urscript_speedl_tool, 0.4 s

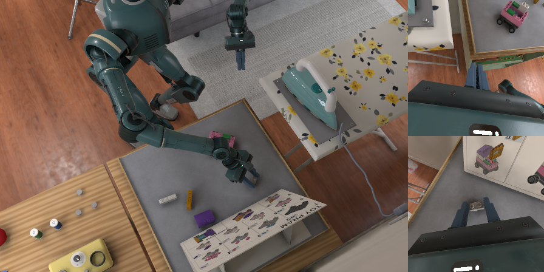R 199 1355 478, 62 73 -28, -41 1 -91, 35. L 162 1263 917, 11 75 -65, -99 1 -15, 3. Base. Camera 1391, 1 90 44, 100 -1 0

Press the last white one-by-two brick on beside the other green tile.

speedl(in_tool([0.014, 0.001, -0.014, 0.00, 0.00, 0.00]), a=5) # right
rq_move(254) # right
speedl(in_tool([0.000, 0.000, 0.000, 0.00, 0.00, 0.00]), a=5) # left
rq_move(240) # left
set_base([0.000, 0.000, 0.000])
